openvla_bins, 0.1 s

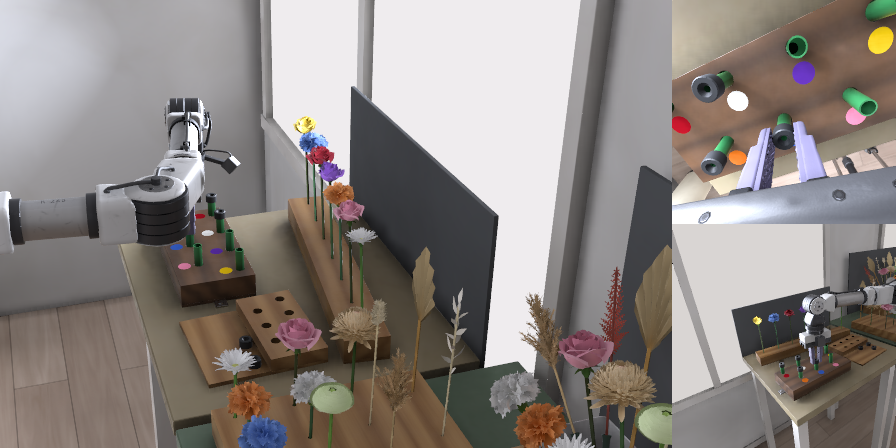R -283 1 1852, -3 89 46, 16 46 -87, 21. Camera 927, 1 -89 -45

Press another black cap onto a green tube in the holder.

128 128 128 128 128 128 74
